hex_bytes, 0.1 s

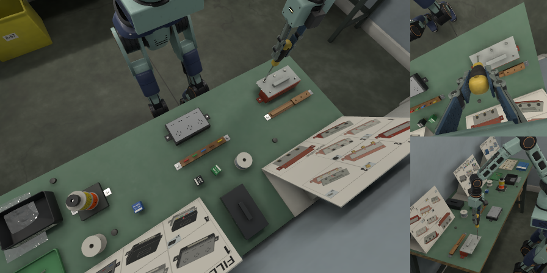R 274 487 470, 0 100 -1, 93 0 36, 31. Base. Camera 701, 4 94 33, 100 -5 0

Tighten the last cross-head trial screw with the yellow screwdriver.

7F87F4800801800AB4D25800800800
